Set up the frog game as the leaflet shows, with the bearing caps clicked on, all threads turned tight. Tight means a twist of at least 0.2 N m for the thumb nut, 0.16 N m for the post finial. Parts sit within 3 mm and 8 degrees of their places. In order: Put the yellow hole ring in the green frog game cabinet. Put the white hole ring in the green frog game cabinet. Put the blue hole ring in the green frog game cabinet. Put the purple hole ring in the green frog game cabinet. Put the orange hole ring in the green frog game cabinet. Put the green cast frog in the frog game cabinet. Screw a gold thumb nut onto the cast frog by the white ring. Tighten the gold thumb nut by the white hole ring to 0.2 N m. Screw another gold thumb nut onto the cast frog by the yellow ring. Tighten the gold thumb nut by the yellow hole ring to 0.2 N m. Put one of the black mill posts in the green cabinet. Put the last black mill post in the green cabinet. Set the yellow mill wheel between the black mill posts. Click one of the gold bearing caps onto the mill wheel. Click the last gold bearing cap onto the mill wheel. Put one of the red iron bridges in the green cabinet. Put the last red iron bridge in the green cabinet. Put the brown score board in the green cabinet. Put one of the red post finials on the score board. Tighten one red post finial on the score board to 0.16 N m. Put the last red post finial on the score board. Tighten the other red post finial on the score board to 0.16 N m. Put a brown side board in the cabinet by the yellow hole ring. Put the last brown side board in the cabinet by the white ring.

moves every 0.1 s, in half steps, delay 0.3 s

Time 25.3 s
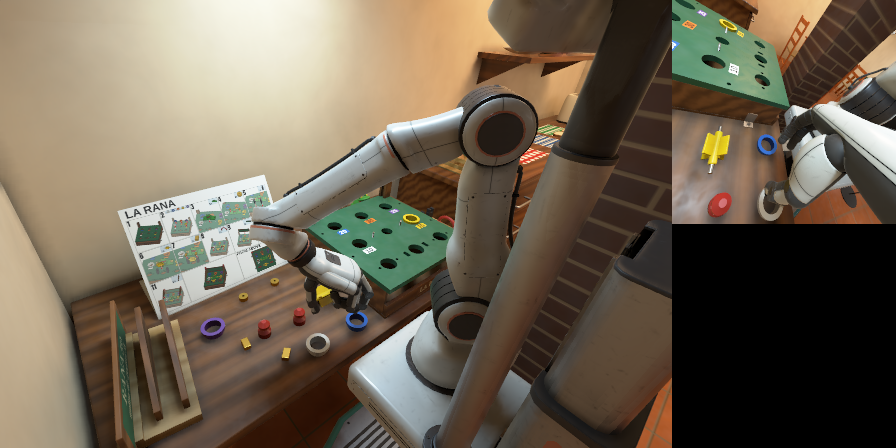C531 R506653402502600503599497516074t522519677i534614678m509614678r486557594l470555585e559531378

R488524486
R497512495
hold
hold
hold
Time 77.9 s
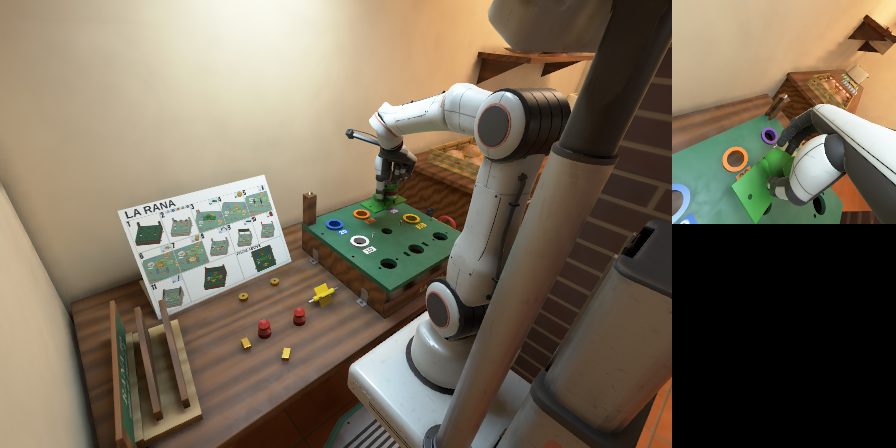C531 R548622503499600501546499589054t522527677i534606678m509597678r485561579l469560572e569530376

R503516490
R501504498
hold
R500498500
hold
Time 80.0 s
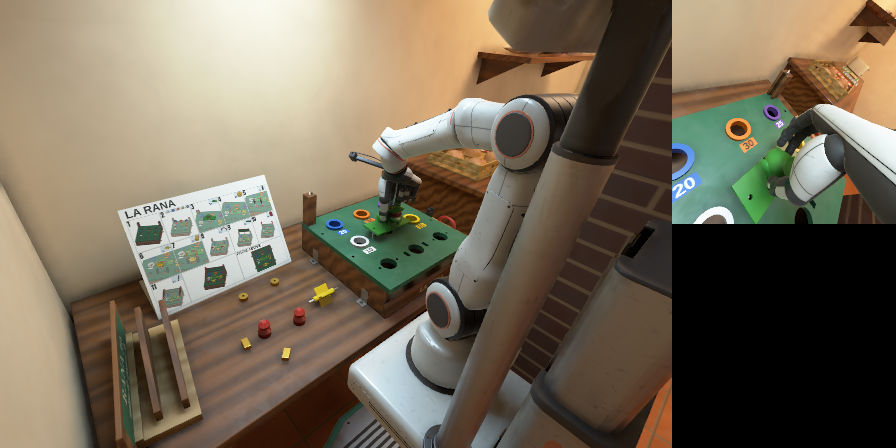C531 R550633492499600500547501588053t521527677i534606678m509597678r485561579l469560572e572531369

R500508500
R498512499
R501514498
R501514498
R501514498
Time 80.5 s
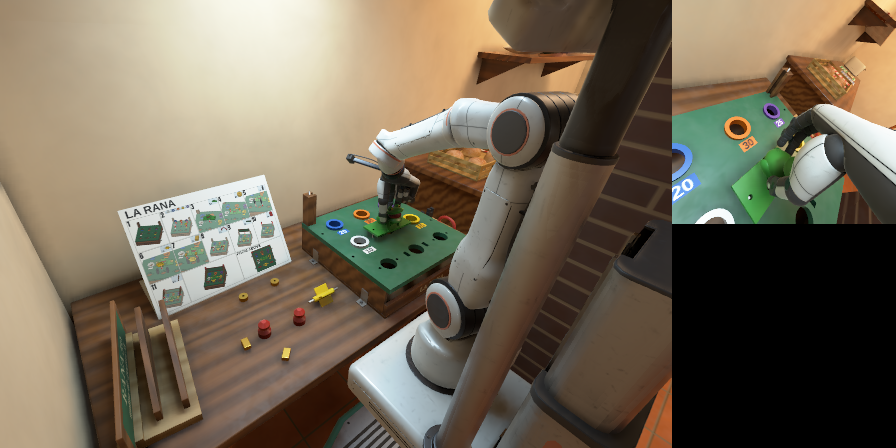C531 R550635492501600499549500587053t521527677i534606678m509597678r485561579l469560572e571531372

R500512500
R500508500
hold
R501500498
hold
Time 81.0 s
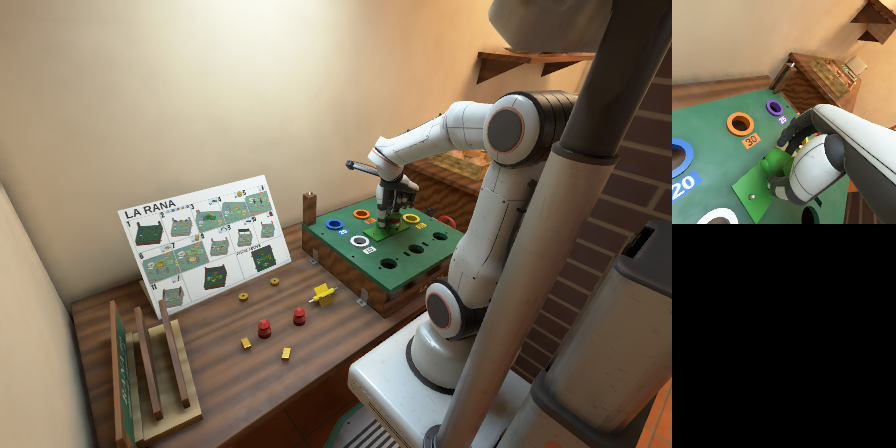C531 R550639492501600499549500587053t521527677i534606678m509597678r485561579l469560572e570531373

hold
R500500500500500500500t502525495i499487498m500488496
R500498500t500509499i499496499m500496499
Rt500499500i500501500m500501500
R502496501t500499500i500501500m500501500
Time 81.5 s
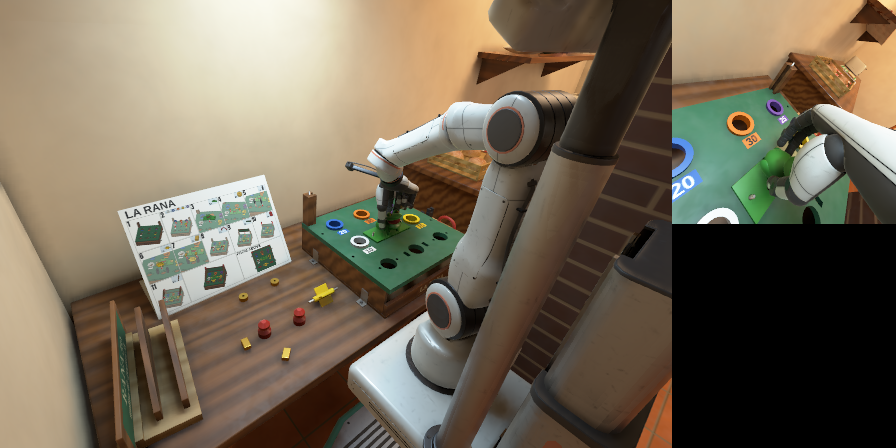C531 R550639492502600499549500587053t521527677i534606678m509597678r485561579l469560572e570531374

R502494499t500499500i500502500m500502500
R501490498t500499500i500503500m500502500
R500478500t500496500i500505500m500507500r500499502l500499502
R500466500t500490500i500510500m500516500r501496504l500500504
R500454500t500492500r500497509l500498505
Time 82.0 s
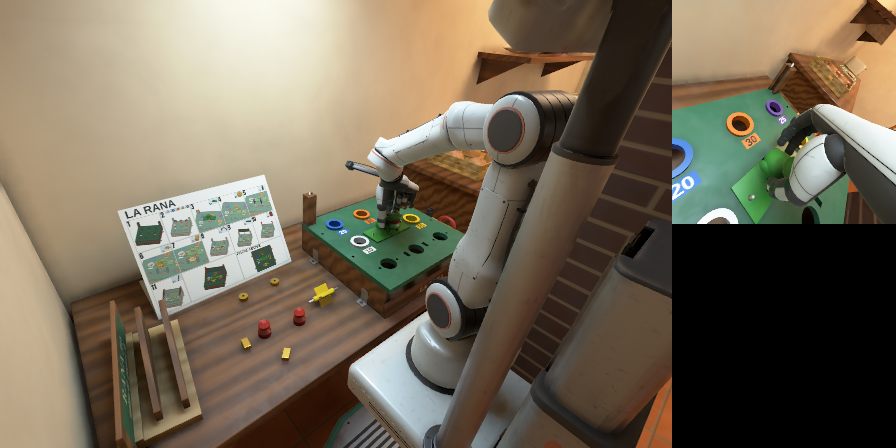C531 R550638492502600499549500587059t521524677i534609678m509600679r485561579l469560572e571531373

R499448498t500496500i500504500m500510499r500499506l501497508
R493448496500502500500i500499500r500500504
R482454490500506500500r500500503l501500504
R458470479498512499500r500500503l501500502
R435484467498520499500r500500503l501500502
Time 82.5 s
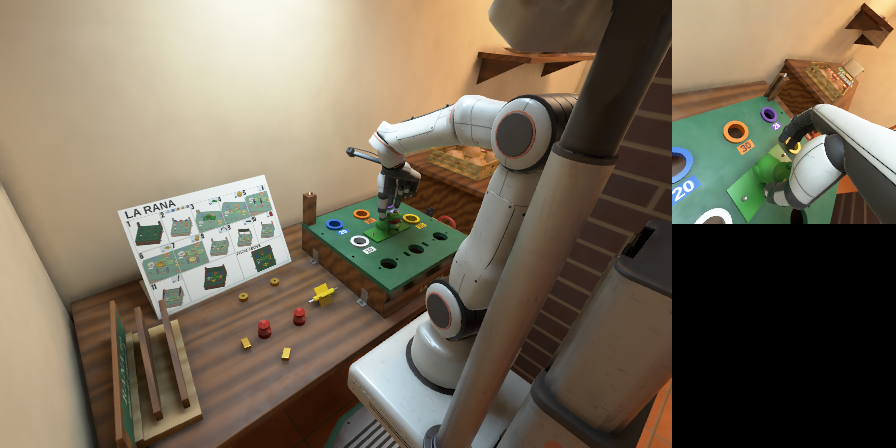C531 R549627491502600500549500587080t521516677i534618678m509616678r486557587l469557580e572531370

R416500460500524500500r500500503
R409512455499526502500r500500503l500499502
R409524455498526501500
R409532455498526501500
R411538456498526501500l501500500
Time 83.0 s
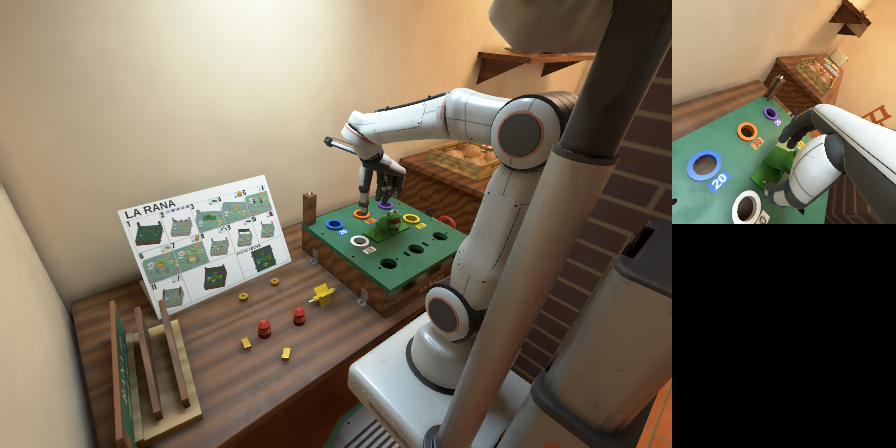C531 R534622484502600501563498578079t521516677i534616678m509617678r486557592l470556584e572531372

R411542456498526501500
R411542456498526501500
R413542457497526503500
R413540457497526503500
R413542457497526503500
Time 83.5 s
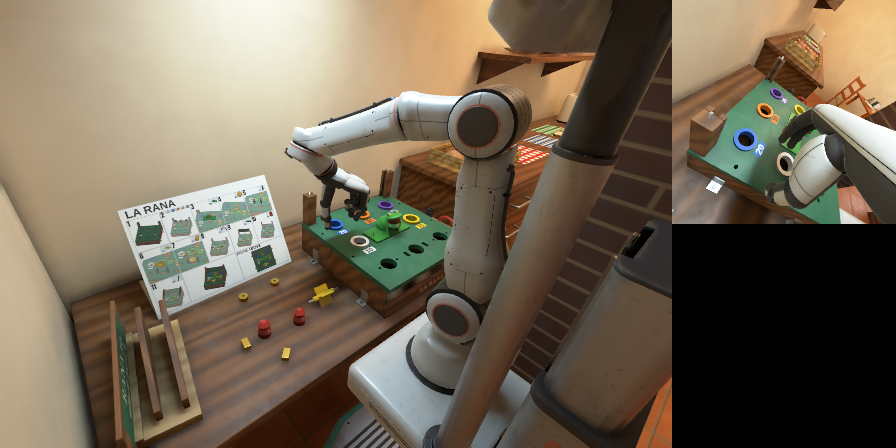C531 R509631472502600501581498559079t521516677i534616678m509616678r486557593l470555585e560531384

R417546458499524502500
R419550458499524502500
R421556459499524504500
R424560460499522504500
R430562464499520504500
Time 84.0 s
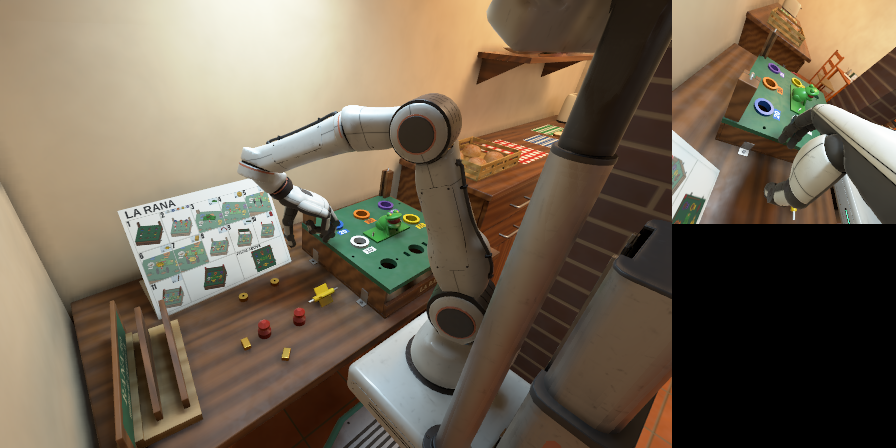C531 R482644459502600501594498535079t521516677i534616678m509617678r486557593l470555585e535540396

R438562469499518504500
R455556478497514503500
R473546485499508502500
R490528493499504502500
R499514498
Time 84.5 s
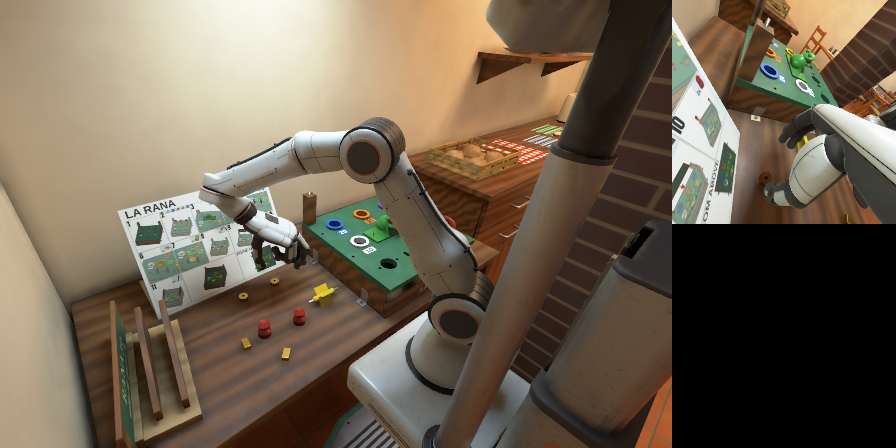C531 R465659451502600501598498518079t521516677i534616678m509616678r486557593l470555585e519550400

R502504501
hold
hold
hold
hold
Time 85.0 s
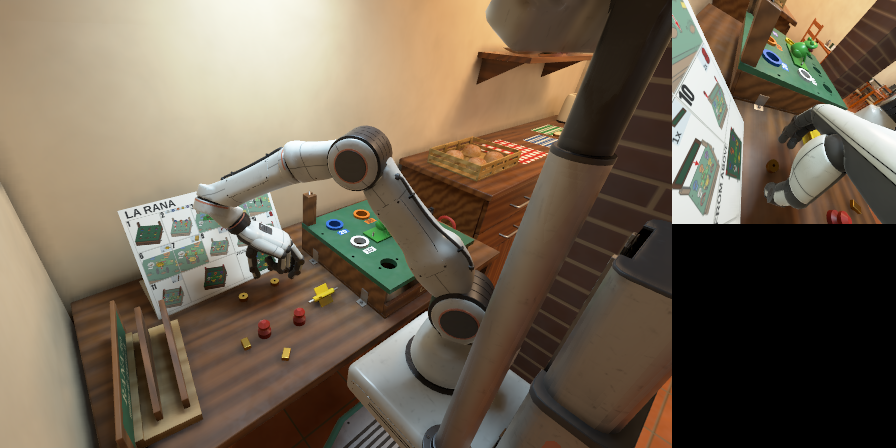C531 R462664449501600500599499515079t521516677i534616678m509616678r486557593l470555585e514555401

hold
R504498501
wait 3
Rt500505500i500495500m500495500
Rt500511500i500489500m500489500
Rt500512500i500488500m500488500
Rt500511500i500487500m500488500
Rt500510500i500494500m500495500
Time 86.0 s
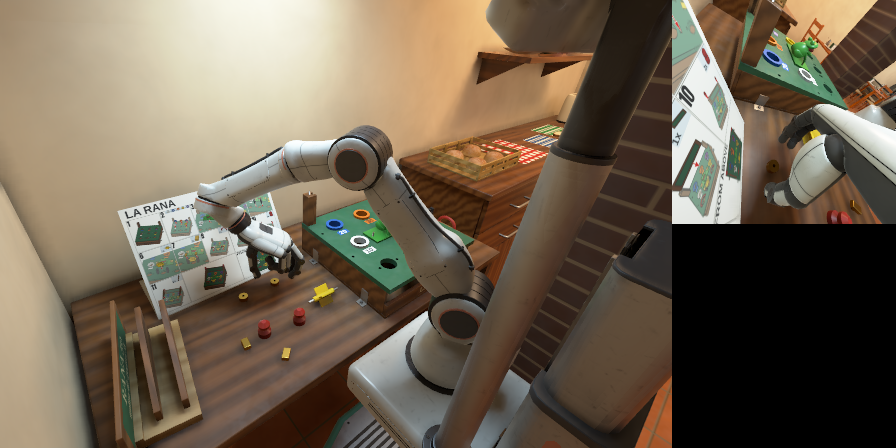C531 R462664450501600500599499515077t521517677i534615678m509616678r486557593l470555585e514554401

Rt500503500i500494500m500495500
Rt500503500m500496500
Rt500502499i500496499m500498499
Rt501512497i499493498m500495498r500500497l500500497
Rt500502500i500499500m500499500r500500501l500500499
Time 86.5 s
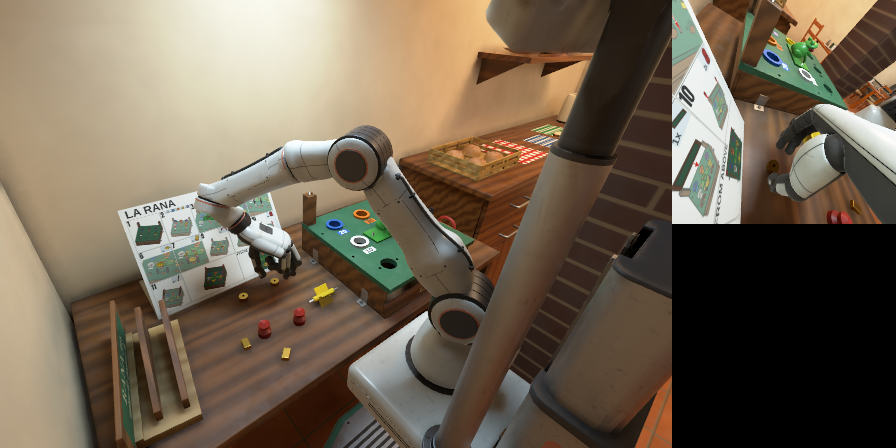C531 R462664450501600500599499515046t521533677i534600678m509601678r486557593l470555585e514554401

R502500499t500507499i500497500m500496500r500500498l500500498
Rt501511498i499495499m500494499r500500496l501501496
R504502499t500497501i500503501m500501501r500500501l500500501
R504504501
R502512501t499490502i501506501r500500503l500500503
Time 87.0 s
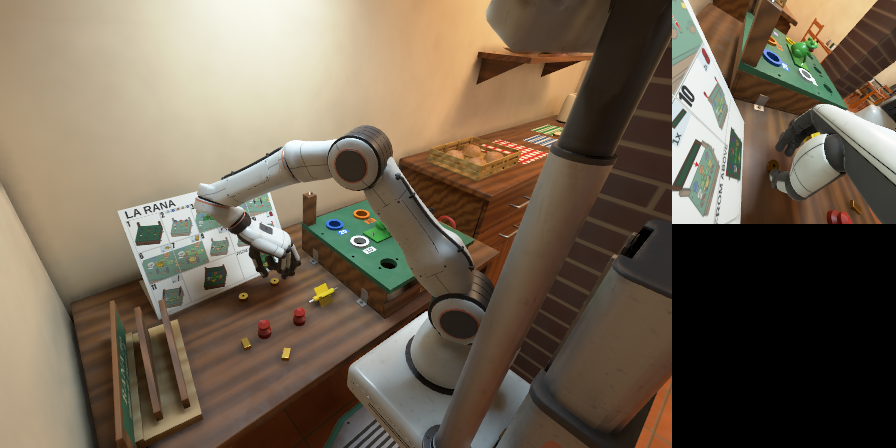C531 R462665450501600500599499515035t522539676i534595678m509596677r486557593l470555583e514554401

R502520501r500500501l500500501
R502524499
R502522499
R502514499
R502506501
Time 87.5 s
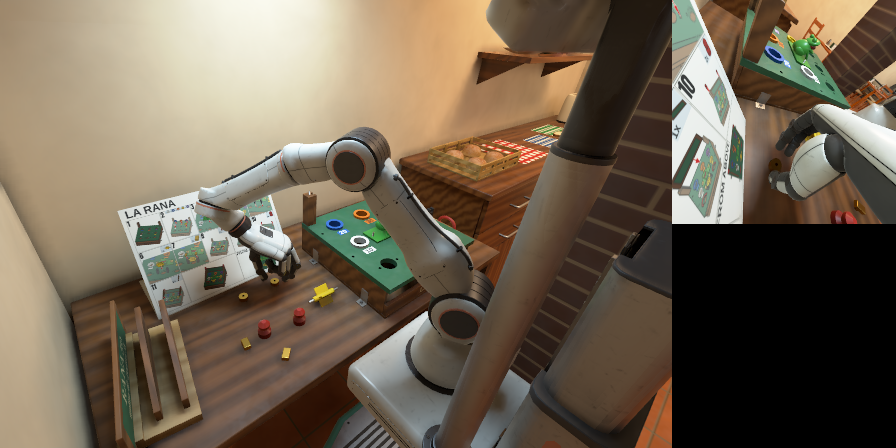C531 R462668450501600500599499515040t521536677i534597678m509597678r486557593l470556584e513556402

R502502501
hold
hold
hold
Rt500506500i500495500m500495500
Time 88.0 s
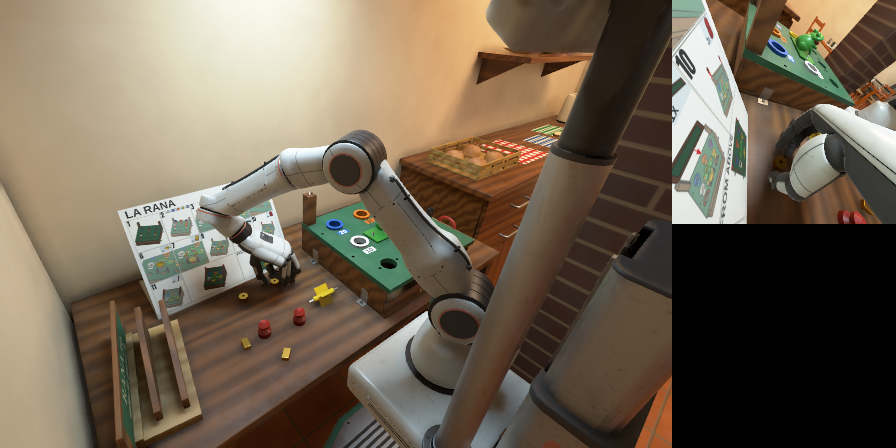C531 R462672450501600500599499515040t521536677i534597678m509597678r486557593l469555584e512557402

hold
Ri500495500m500494500
Rt500504500i500495500m500494500
Rt500504500i500495500m500495500
Rt500504500i500495500m500494500
Rt500504500i500494500m500494500
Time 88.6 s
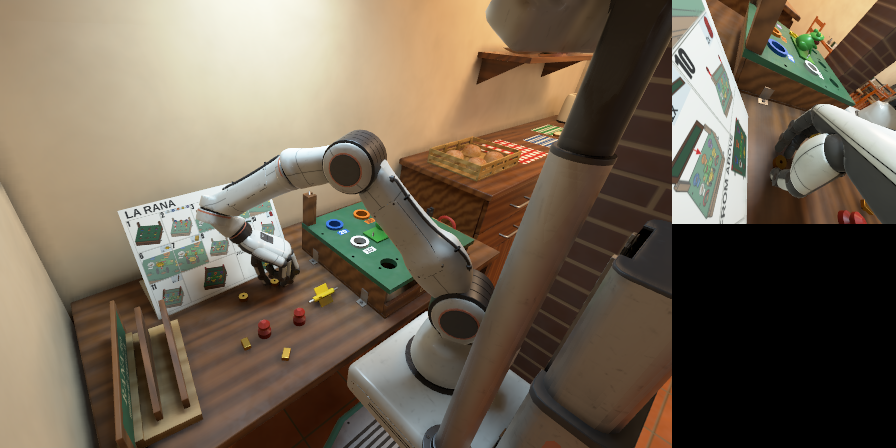C531 R463672450501600500599499515028t522542677i534592678m509591678r486557593l469555584e512557402

Rt499500500i500495500m500499500
Rt500499500i500494500
Rt500502499i500499499m500498499
Rt501512497i499496498m500493497r500500499l501500499
Rt502520494i498494497m499490496r500500496l501501496
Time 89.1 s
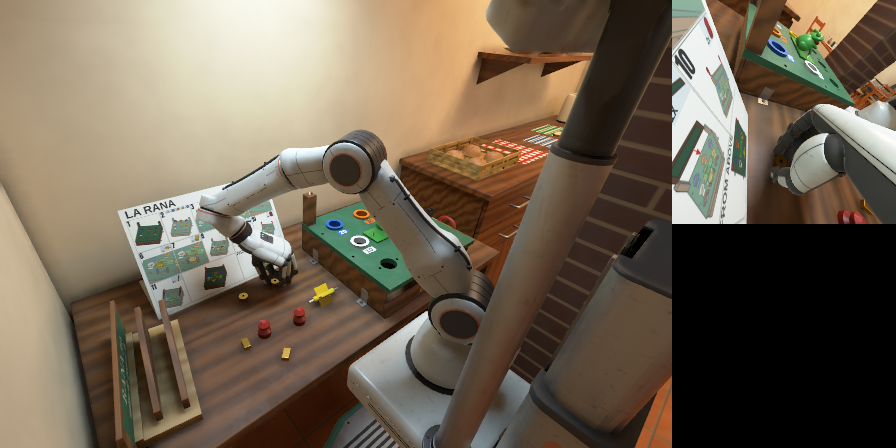C531 R463672450501600500599499515019t521544677i534584678m509586679r486557593l469555584e512557402

Rt502520494i498492497
Rt501518495r500500496l501501496
Rm500491496r500500496l501501497
Rr500501496l501501497
Rr500501496l500501497
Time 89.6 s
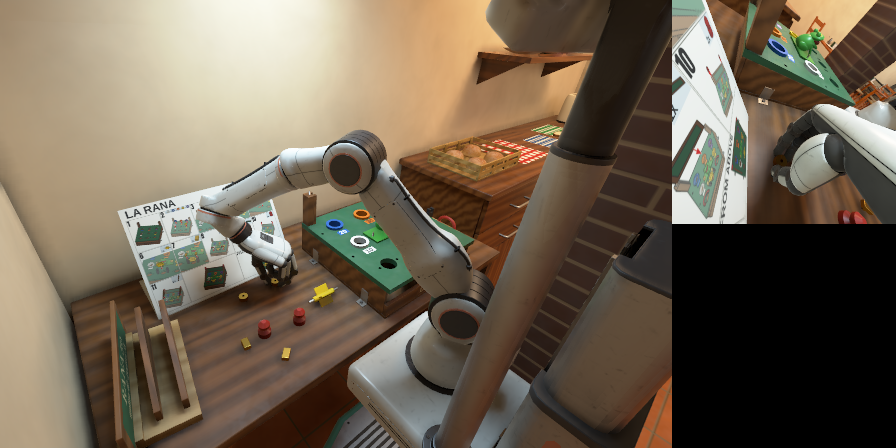C531 R463672450501600500599499515016t522547676i534584678m508584678r486557590l470556580e512557402

R502496501r500501496l500501497
R502492501
R508480502r499501496l500501497
R519466506499504502500
R536450513499510502500
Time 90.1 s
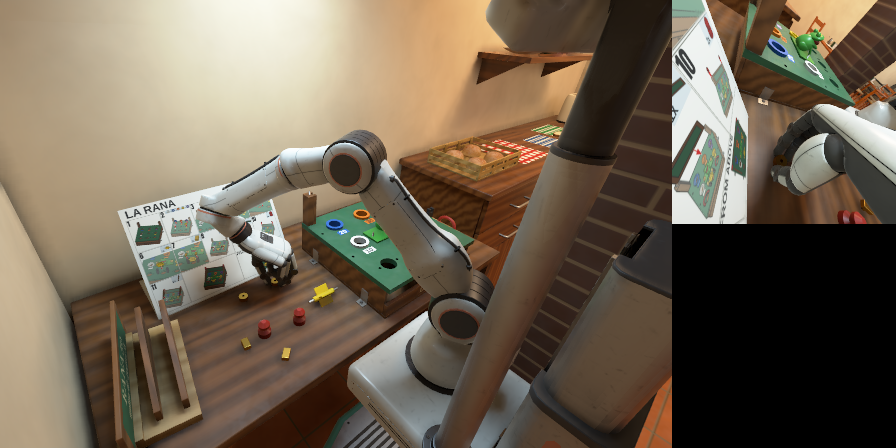C531 R462672450501600500599499515016t522547676i533583678m509584678r486558584l470558576e512557402

R556440521500516500500r500502498l500501499
R571434528501522498500t501519494i499491497m500490496
R579434530501524498500t501521494i498490497m500489496r500502499l500500499
R582434533499524498500t501523492i498489496m499488495r499502499
R584436534499524498500t501525492i498488496m499487494
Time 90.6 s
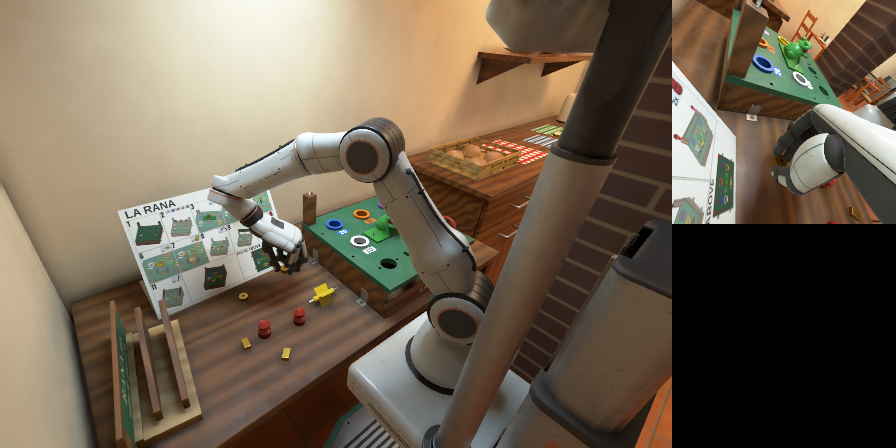C531 R472660453500600500600500506016t522547676i534583678m509584678r486559580l469560573e519551402

R586440535501526498500t501524492i498488496
R590442534501528496500
R593446537499528496500
R593454537499528498500
R595456537499528496500
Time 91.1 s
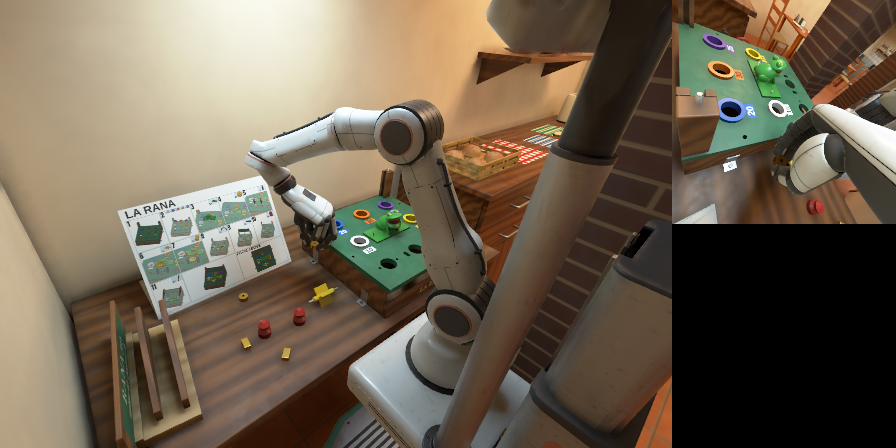C531 R494642462500600500598500483015t522547676i534583678m509584678r485561579l468559572e535542403

R595456537499528496500
R595456539501528498500
R595458537501528498500
R584470532499524496500
R567488527499520496500
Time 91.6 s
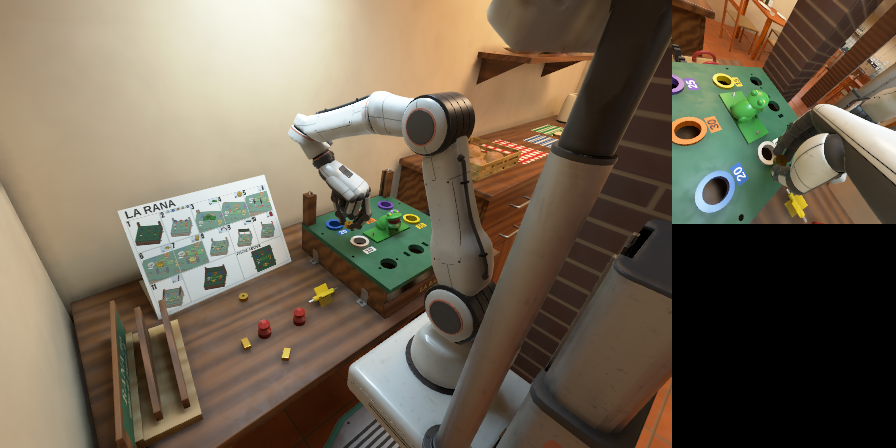C531 R519630472500600499590499457015t522547676i534583678m509584678r485561579l468559572e547538404

R545514518501514496500
R524540510501508498500
R510552503
R504550501501500498500
R501536498
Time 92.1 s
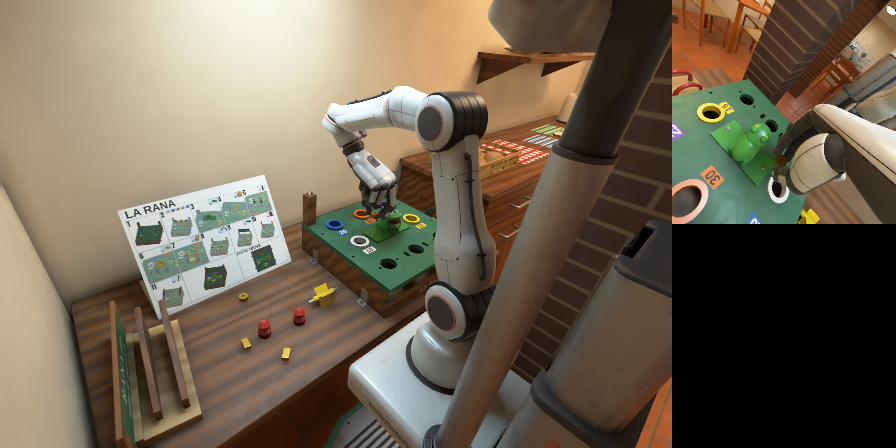C531 R537627479501600499581498441015t522547676i534583678m509584678r485561579l468559572e553537407

R501518498
R501506498
hold
hold
R502498499
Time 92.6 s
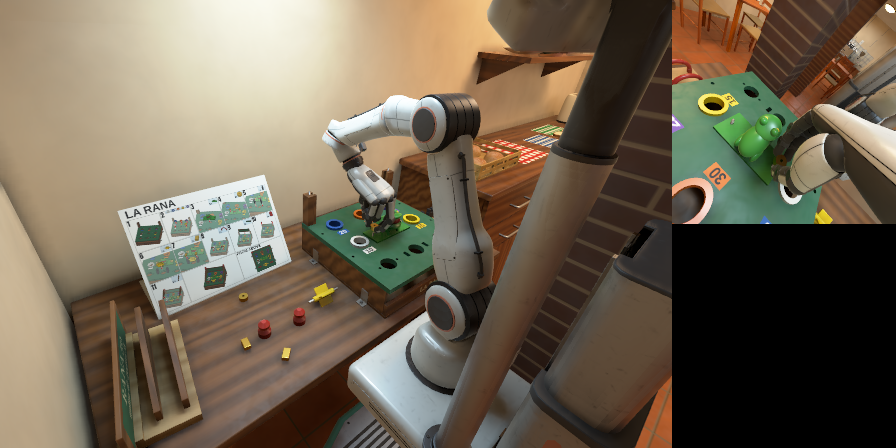C531 R538638480502600498581498441015t522547676i534583678m509584678r485561579l468559572e552539410

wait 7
R501498498
hold
hold
R501500498498500499500
R499504498
R501508498
R501512498
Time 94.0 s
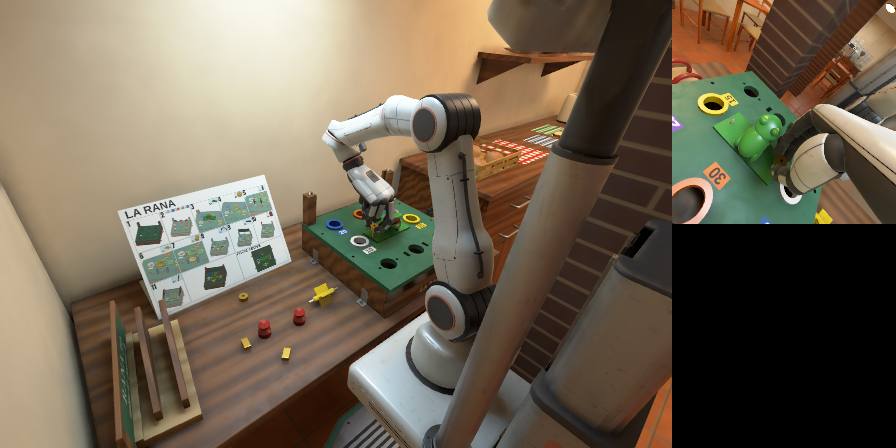C531 R538638480502600498581498441015t522547676i534583678m509584678r485561579l468559572e552539410

R501514498
R502514501
R502508499
R501504498500502500500
R501500498500514500500
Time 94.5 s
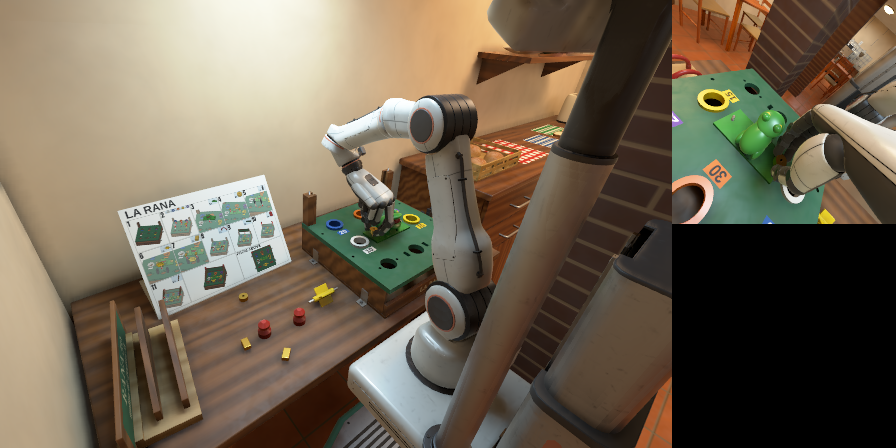C531 R538641480502600498581497441015t522547676i534583678m509584678r485561579l468559572e551540411

R501500498499526502500
R501500498499530502500
R501500498500530500500
R501498498500528500500
R501496498500524500500
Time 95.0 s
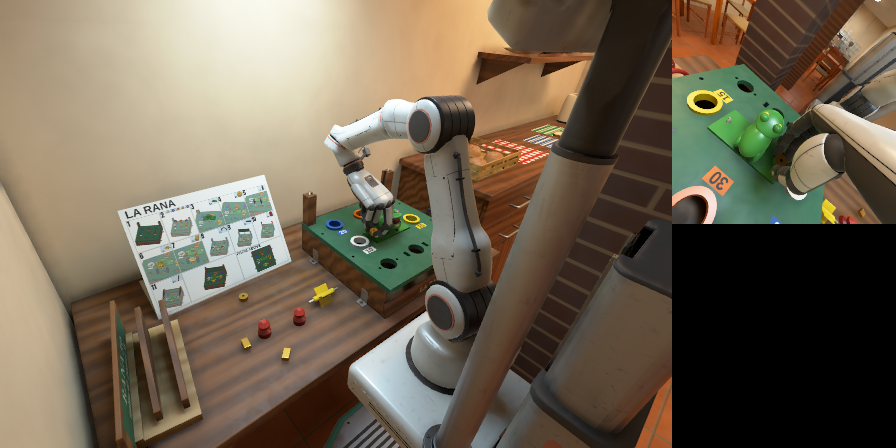C531 R538642480502600497572497431015t522547676i534583678m509584678r485561579l468559572e551541414

R501494498499516502500
R501492498499508502500
hold
hold
R501496498t500512496i499494498m500493497
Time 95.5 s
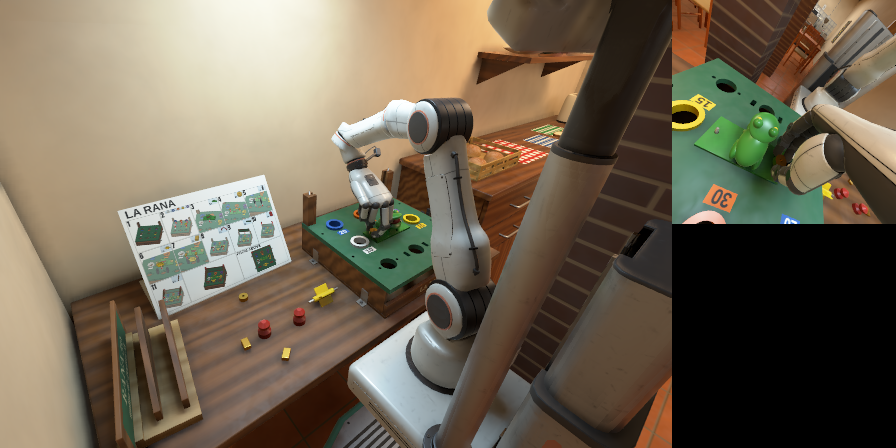C531 R538642480501600497556497417015t522547676i534583678m509584678r485561579l468559572e552542417

R501498498t500499500i500499500m500499500
Ri500501500m500501500
R501498498500498500500t500499500i500502500m500502500
R498496499495490494500t500499500i500502500
R497492495492484491500t500498500i500503500m500502500
R493498469494488494500t500492500i499509500m500509500r500498505l501498504
R490504443t499489500i499511500m500511500
R495502455t499491499r500497510l501497508
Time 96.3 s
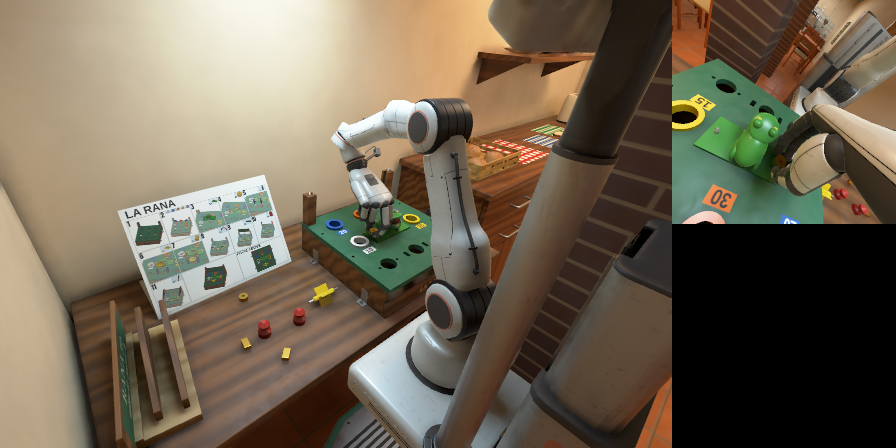C531 R538641480502600495558495419020t522544677i535586678m509586678r485561579l468559572e551543418

R499498483t499495500r500499506l500499505
Rt500501500r500500505l501499503
Rr500500503l501500502
Rt500504500r500500503l501500502
R514498502t500502500r500500503l501500502
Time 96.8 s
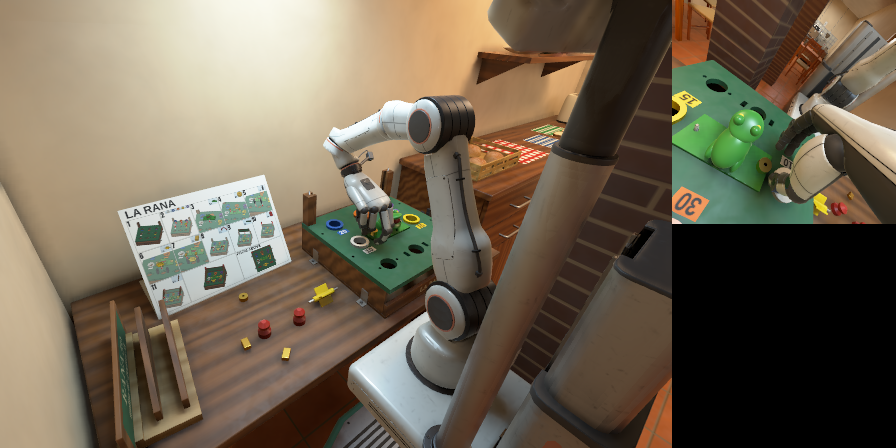C531 R536641471506600493562491422044t521532676i534597678m509597678r485558588l469556580e551541413

R525498506r500499502l501500503
R528500519r500499502
R529500530501500498500
R535500523t509503501
R540500512t514506500
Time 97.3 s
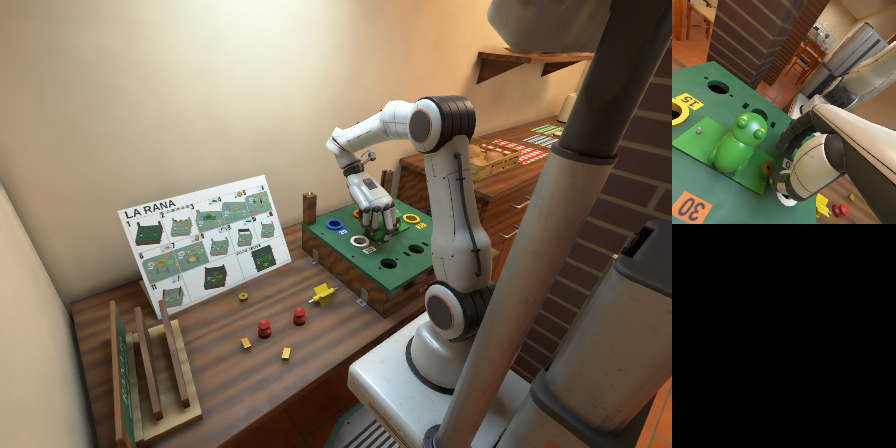C531 R538641472505600493562491422042t518534677i534597678m509598678r486558592l470556583e552540413

R528500511t514513499
R508500515t509518498
R471500514t502510499
R446500504t497500500
R452500471t495496501
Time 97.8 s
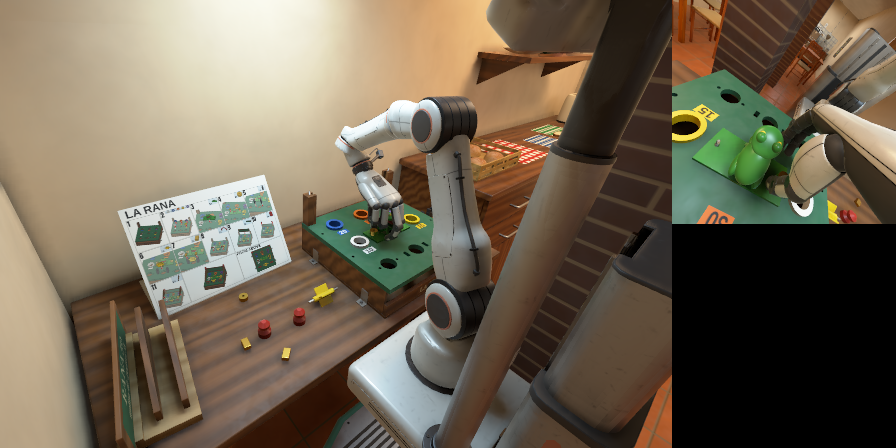C531 R545641477505600493562491422045t524532677i534597678m509598678r486557594l470556584e553541416

R480500444
R505496456
R522496488t499499500
R528498519
R528500532t502502499
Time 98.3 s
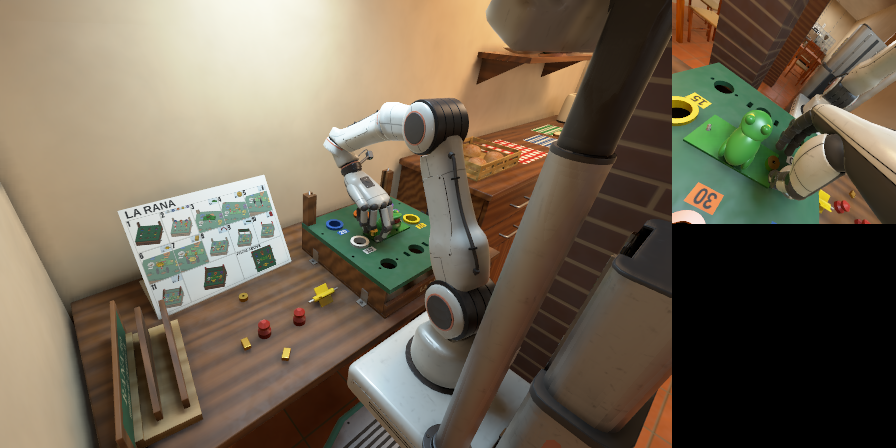C531 R537642474507600493562490422040t522536677i534597678m509598678r486557594l470556584e550542415

R535500523t508503500
R541500510t511507499
R530500511t513513499
R509502517t508518498
R473500515t503513498
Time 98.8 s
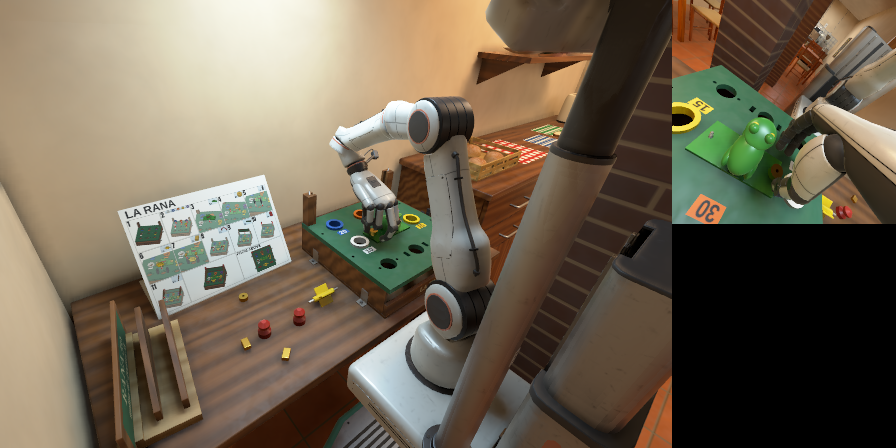C531 R542641476505600493563491423051t513526677i534597678m509598678r486557594l470556584e552541415

R446500504t498502500
R454498471t496497501
R480498444t495495501
R505496456
R521498487t498499500
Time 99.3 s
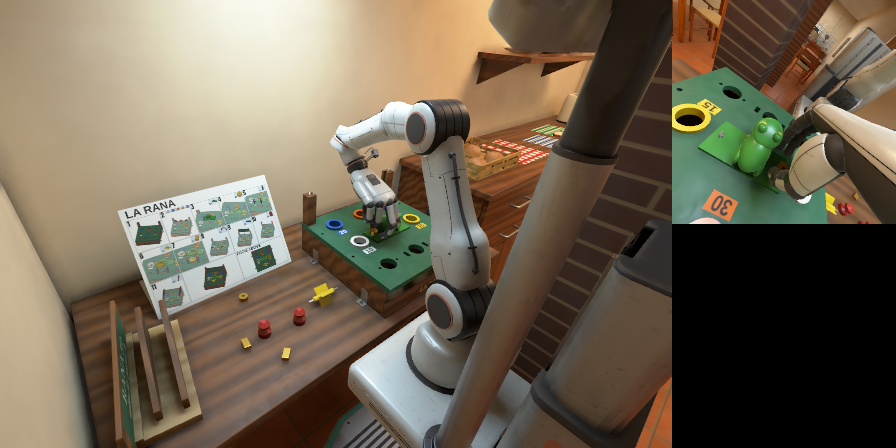C531 R539641479506600492562490422036t526541676i534597678m509598678r486557594l470556584e550544419

R528500519
R530500532t502501500
R535500523t508502500
R539500510t513506500
R530500511t515512500
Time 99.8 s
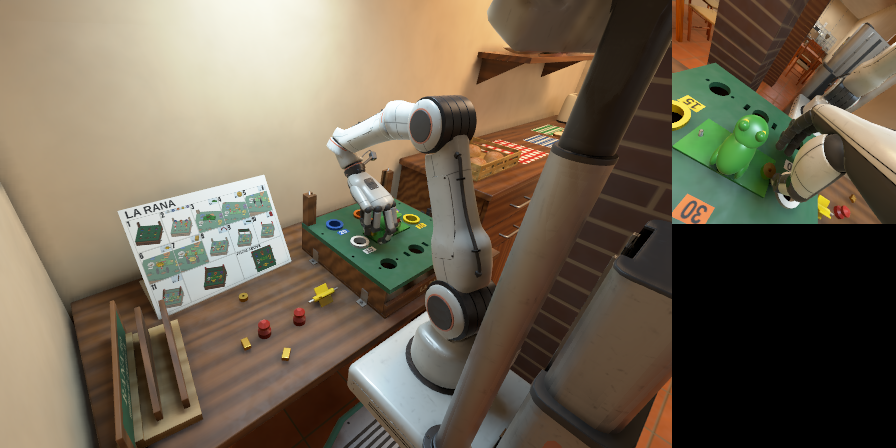C531 R540641474506600493563491423044t512533676i534597678m509598678r486557594l470556584e552541415

R511500518t511519499
R474500517t504515498
R446500504t498502499
R452500471t495497500
R478498443t494495501
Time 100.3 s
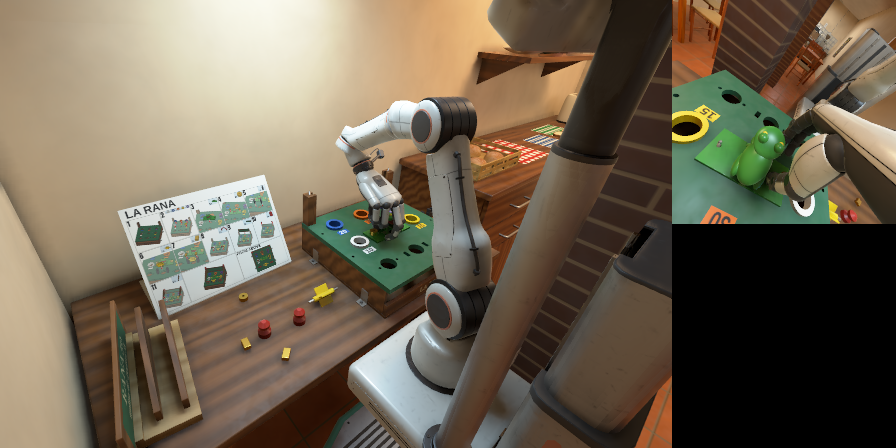C531 R545641478506600493562491422040t526536677i534597678m509598678r486557594l470556584e553542417

R505496456
R522498490t498499500
R528500519t500499500
R530500530
R535500523t508502500
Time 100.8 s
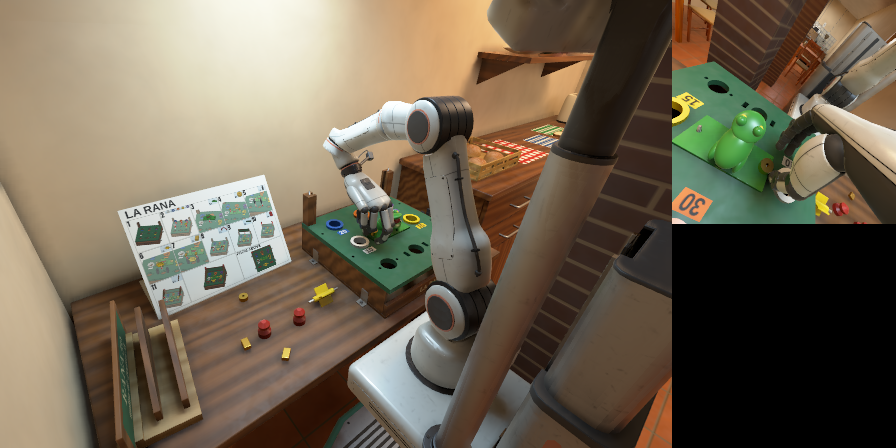C531 R537641472507600494562491422040t521536677i534598678m509598678r486557594l470556584e551541413

R540500512t512506500
R529500513t515513499
R509502517t511518498
R473500515t505514498
R448500505t498501500
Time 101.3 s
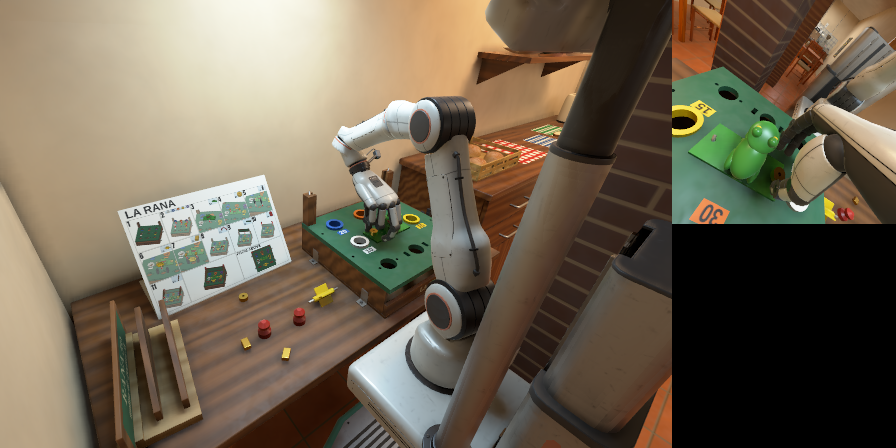C531 R543641477505600493563491423054t517523678i534598678m509598678r486557594l470556584e553541415

R454498471t495497501
R480498444t494495501
R505496456
R522498488t498499500
R528500519
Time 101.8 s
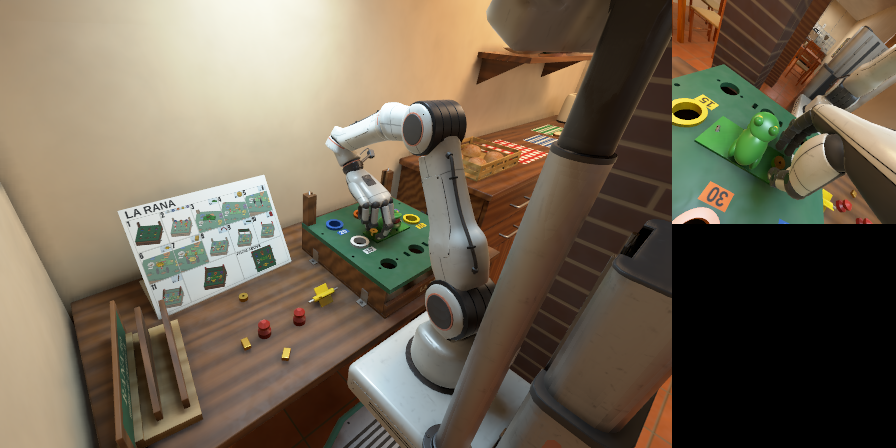C531 R537642477507599492562490422038t525538676i534597678m509598678r486557594l470556584e550543418

R528500532t503501500
R535500523t508502500
R541500510t512506500
R530500511t514513499
R509502517t510518498
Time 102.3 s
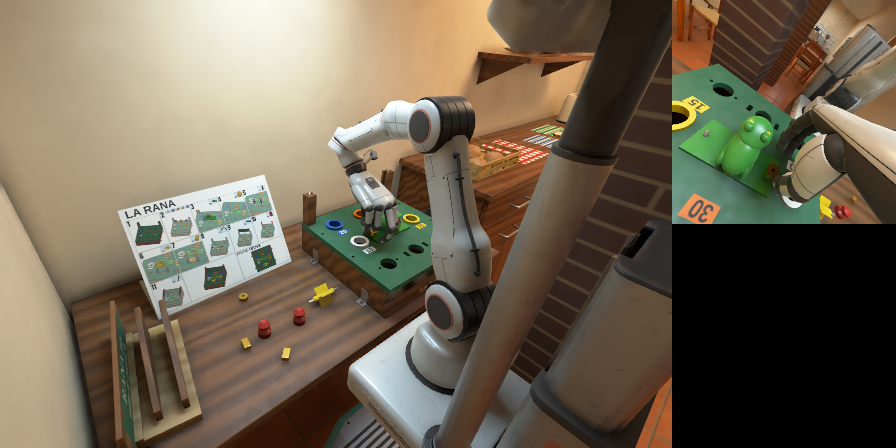C531 R540641475505600493563491423046t512531677i534597678m509598678r486557594l470556584e552541415

R472500517t504514498
R448500505t498502500
R454500471t495497501
R478500443t494495501
R505496456t496497500
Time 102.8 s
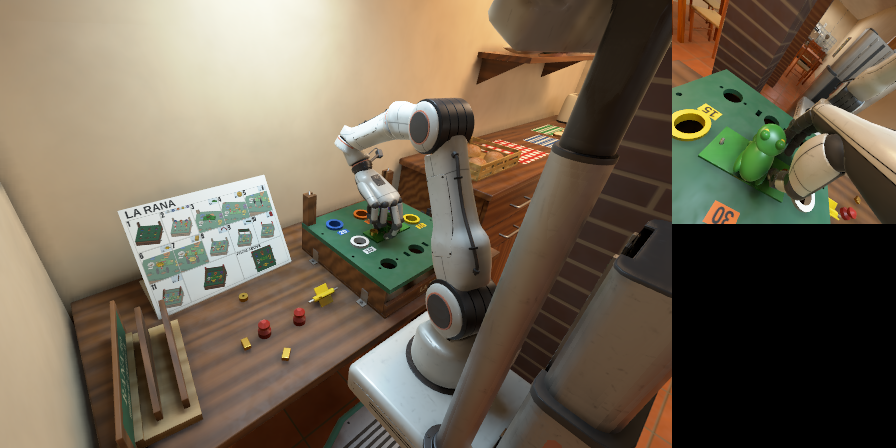C531 R543641479506600493562491422037t527540676i534598678m509598678r486557594l470556584e552543418

R522496490
R528498519
R529500530t503501500
R535500523t509503501
R540500512t513506501
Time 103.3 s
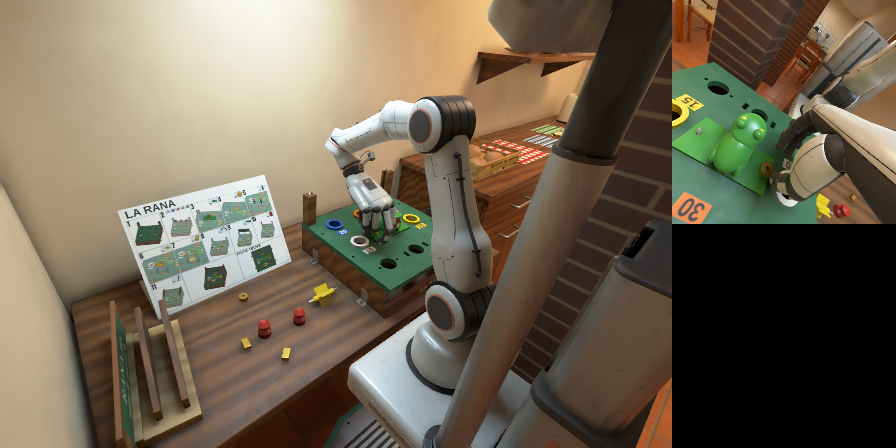C531 R538641472506600493562491422042t518534677i534597678m509598678r486557594l470556584e551540413

R529500513t514513500
R509500517t510519498
R473500515t504513498
R446500504t498501499
R454500471t495496500
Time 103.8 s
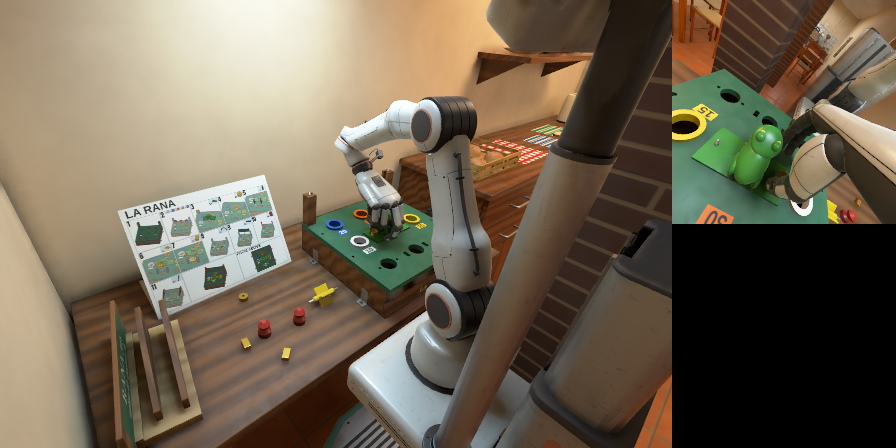C531 R545641478506600493562491422042t525534678i534598678m509598678r486557594l470556584e553542417

R478498443t494495501
R495496455
Rt498499500
R500500500
Rt500500499
